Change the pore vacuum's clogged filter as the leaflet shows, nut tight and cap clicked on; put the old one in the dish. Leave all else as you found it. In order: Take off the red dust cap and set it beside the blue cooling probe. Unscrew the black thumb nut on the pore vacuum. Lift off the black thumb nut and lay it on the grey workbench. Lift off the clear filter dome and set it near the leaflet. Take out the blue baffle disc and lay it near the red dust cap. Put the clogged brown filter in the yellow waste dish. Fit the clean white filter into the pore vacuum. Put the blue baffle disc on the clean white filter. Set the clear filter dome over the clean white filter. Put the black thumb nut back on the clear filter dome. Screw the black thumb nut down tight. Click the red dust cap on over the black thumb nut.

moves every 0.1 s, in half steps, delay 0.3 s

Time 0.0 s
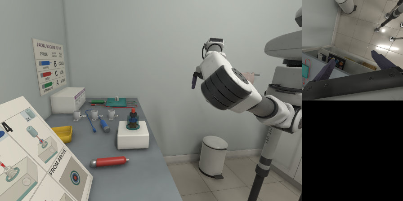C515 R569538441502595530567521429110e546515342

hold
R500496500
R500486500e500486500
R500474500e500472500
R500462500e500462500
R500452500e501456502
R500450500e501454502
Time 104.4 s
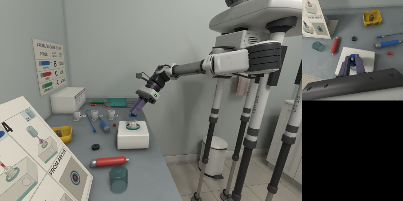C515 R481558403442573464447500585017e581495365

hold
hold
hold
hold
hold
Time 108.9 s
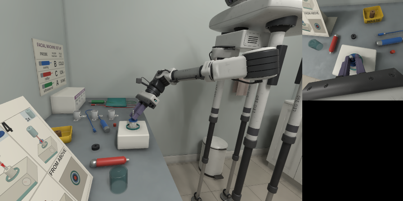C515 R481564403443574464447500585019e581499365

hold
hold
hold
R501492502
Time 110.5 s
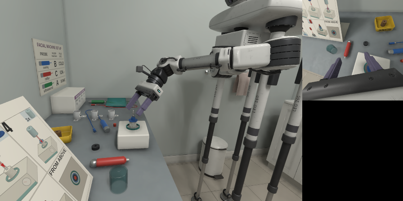C515 R482552380446573459440500580070e595493364

R498530397498488501500
R497534403498490501500
R498540415499492503500
R498544436501494502500
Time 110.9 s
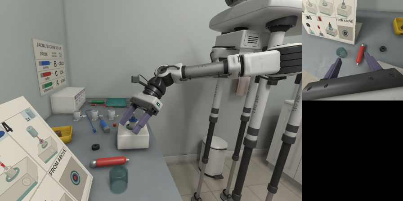C515 R482559357449572454433501575070e598498364

R498540465500496500500e494520499
R499528488e490512500
R502514499
hold
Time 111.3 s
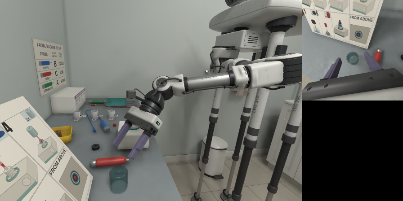C515 R481568340451572451429500571070e598504364

hold
hold
hold
R494512494498498501500
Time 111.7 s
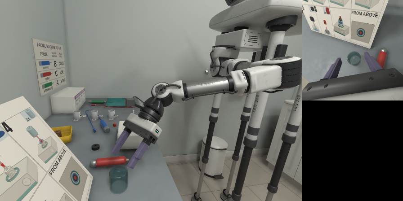C515 R481571340451572451429500570070e598505364

R489526491
R489544491
R493552493
R497544495
R499534498
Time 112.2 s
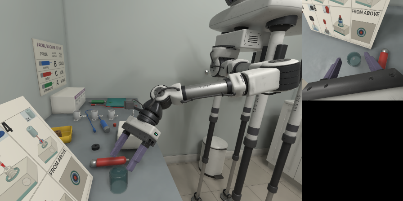C515 R480574338451571450428500570070e596509364

R500522500
R500514500
R500506500
hold
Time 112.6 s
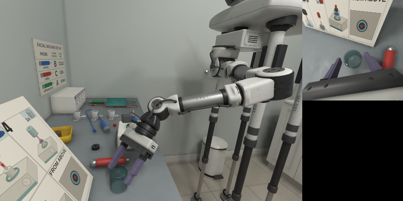C515 R479584338451571450428500570070e594515364

hold
R500500500500500500460
R500500500500500500460
R500500500500500500460
hold
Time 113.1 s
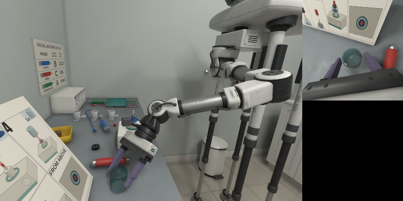C515 R479585338451571450429500570070e594515364

R500500500500500500460
R500500500500500500490
R500492500500500500490e499490498
R500480500500500500490e503480498
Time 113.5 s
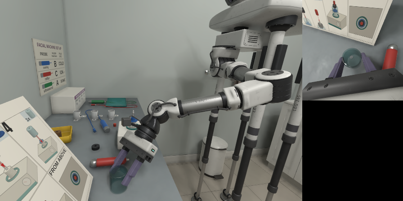C515 R479585338451571450429500570051e594515364

R501458504e503472498
R500432510e508454497
R501420526500502500500e512448497
R502418552500506500500
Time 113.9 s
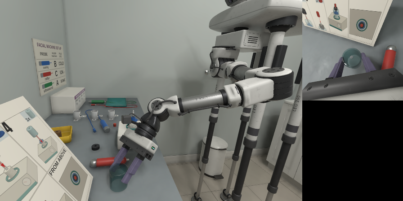C515 R479580338451571450429500570051e595512364

R502428574500508500500
R503444590500510500500e504462502
R503454597500510500500e495464503
R502456600500510500500
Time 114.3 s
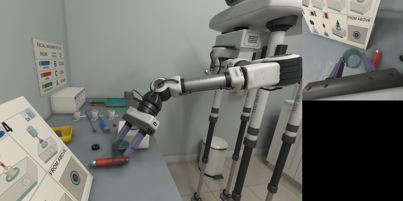C515 R479563349449571451431500573051e597501364

R501456601500510500500
R501458601502510499500
R502458603502512499500e475470505
R502458600500512500500e468470507
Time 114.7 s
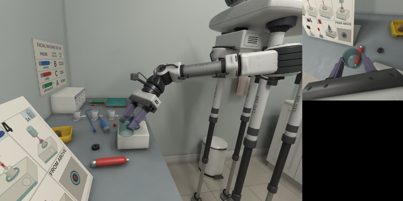C515 R480553370445571455437500577051e596495364

R501462598500510500500e463474506
R501470594500510500500e457480508
R502490574500508500500e463492506
R501516540e477506501
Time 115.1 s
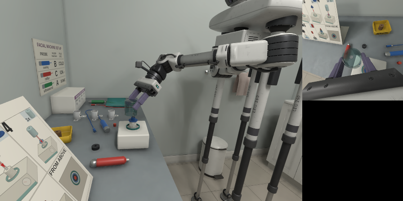C515 R481544392442571460443500582051e589489365

R500524514
hold
hold
hold
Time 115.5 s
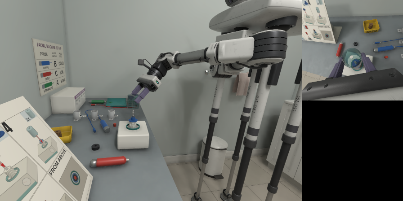C515 R481545403441571462446500584051e583489366

hold
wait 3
R500514500500502500500
R500530500
R499546498
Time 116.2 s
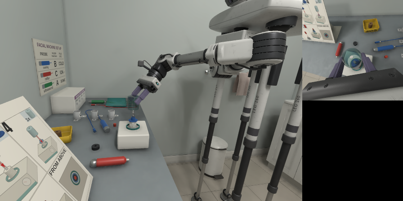C515 R481545403441571462446500584051e583489366

R500554500
R500548500
R500536500
R500518500
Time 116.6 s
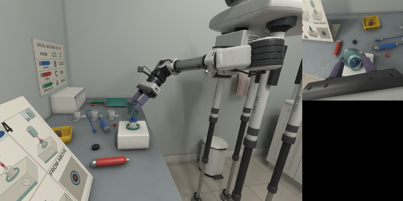C515 R481554403440571463447500585051e582495365

hold
R501500502
hold
R500500500
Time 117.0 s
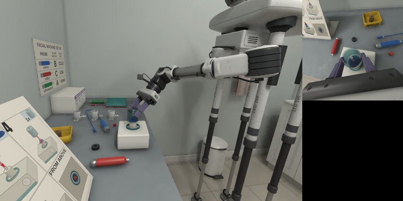C515 R481559403440571463447500585051e582498365

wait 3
R502504499
R502508499
R500510500
R500510500
R500510500
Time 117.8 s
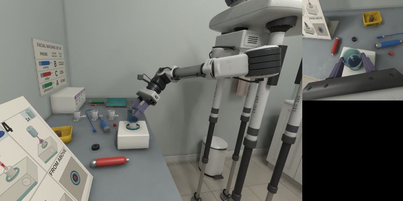C515 R481560403440571463447500585051e582498365

R500512500e496498501
R499512503e496502501
R500512500e497504499
R500510500e500506500
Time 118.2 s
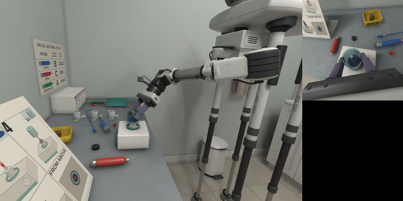C515 R481562403440571463447500585051e581499365

R500510500
R500512500
R499508498
R500510500
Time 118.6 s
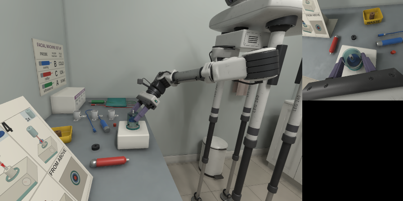C515 R481565403440571463447500585051e581501365

R500500500
hold
hold
hold
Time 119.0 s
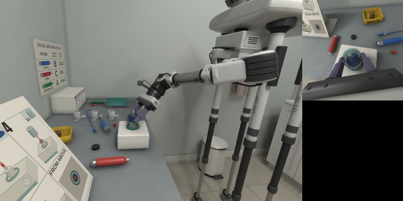C515 R481566403440571462447500585051e581502365

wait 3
R503498501
hold
hold
R500502500
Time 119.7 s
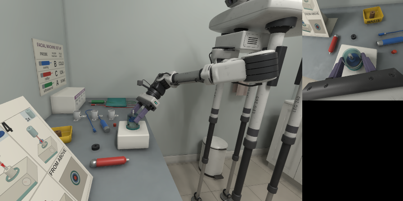C515 R481566403440571463447500585051e581501365

R500506500
R500506500
R500506500
R500506500
R500506500
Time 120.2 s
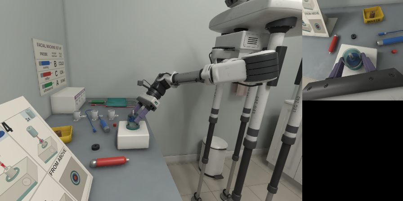C515 R481566403440571463447500585051e581502365

R500506500
R500508500
R500500500
hold
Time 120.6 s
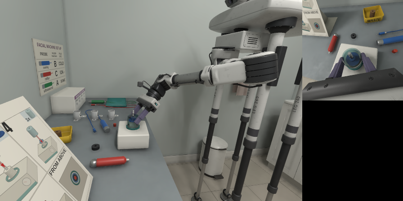C515 R481567403440571463447500585051e581503365

hold
hold
hold
hold
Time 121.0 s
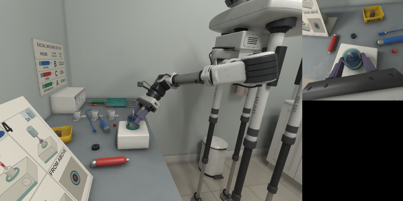C515 R481567403440571463447500585051e581503365

R500500500500500500519
hold
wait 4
R501492502
R504472502
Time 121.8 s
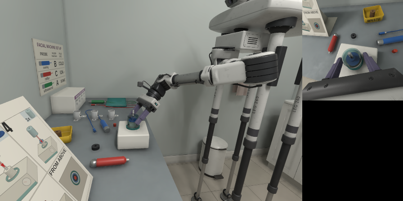C515 R481567403440571463447500585070e581503365

R508446504
R513420508
R501424502503500493500e507440507
R470458484511500481500e482454510
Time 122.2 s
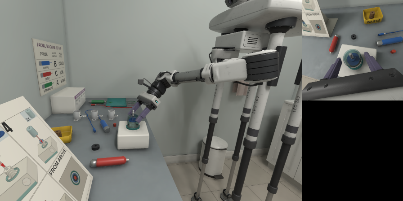C515 R482561403440571463447500585070e582499365

R442498472519500470500
R430536465522500465500
R426556463524500464500
R426562463524500464500
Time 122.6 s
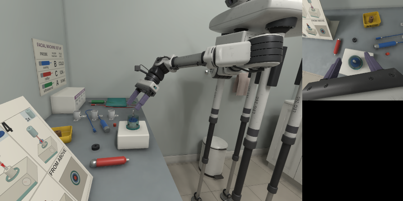C515 R477551401450581468447501585070e579490367

R425562461523500463500
R425560461523500463500
R430560465522500465500
R440562468520500469500
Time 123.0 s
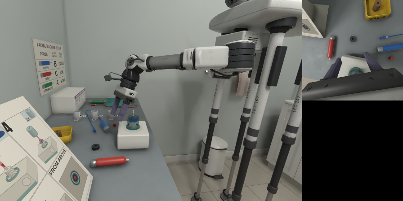C515 R460564392475596484447501585070e560497371

R454560475516500477500
R475552485508500487500
R491538494
R498518497
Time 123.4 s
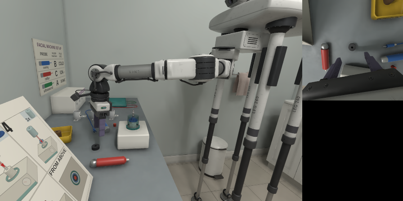C515 R447577386499600500447500585070e538508384

hold
hold
hold
hold
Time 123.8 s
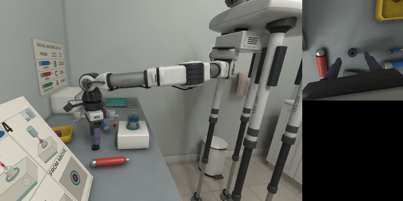C515 R446582385500600500447500585070e536511386

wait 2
R500516500500500500479
R499532498
R499540498
R500536500
R500526500
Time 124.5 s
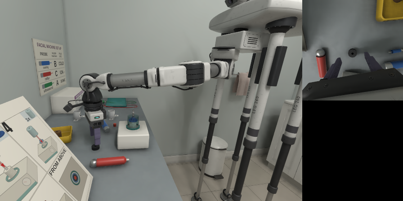C515 R446585385500600500447500585068e535513387

R500516500
R500508500
hold
hold
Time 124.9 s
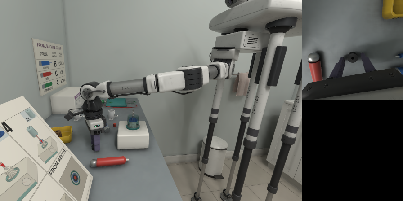C515 R446591384500600500447500585049e535516387

R500500500500498500460
R500500500500498500460
R500500500500500500460
hold
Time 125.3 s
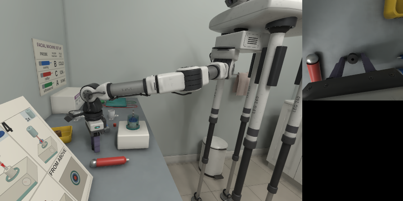C515 R446592384500600500446500584049e535516387

R500500500500500500460
R500500500500500500469
R500498500
R500486500
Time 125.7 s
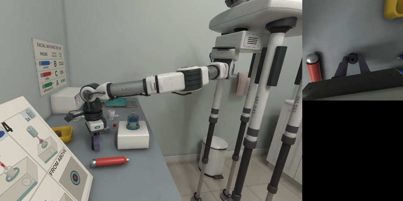C515 R446592384500600500446500584030e535516387

R500470500500498500500
R507448503500492500500
R517432508500480500500
R537422519500458500500
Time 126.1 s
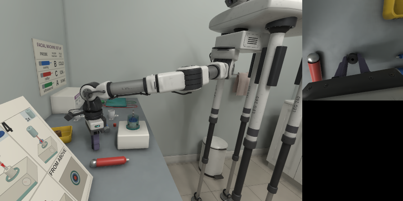C515 R446589385500600500446500584030e535514387

R552420527502438499500
R563422532502428499500
R564424534501426497500e554458469
R564424534501426497500e553456474
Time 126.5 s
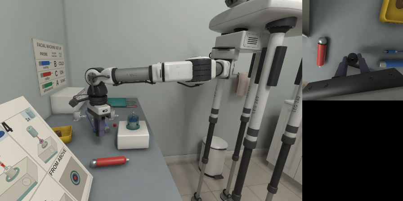C515 R453573388499600500423500564030e544504380

R564424534501424497500
R566424533501424497500
R566432533502424499500
R562466531502428499500
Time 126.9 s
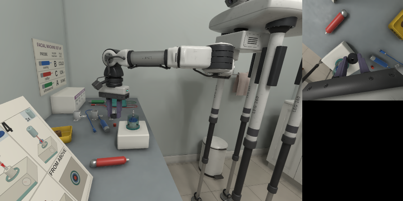C515 R467556395499600500401499513030e556494374

R553502529501438497500
R532524519501462497500
R512530507500484500500
R501522502
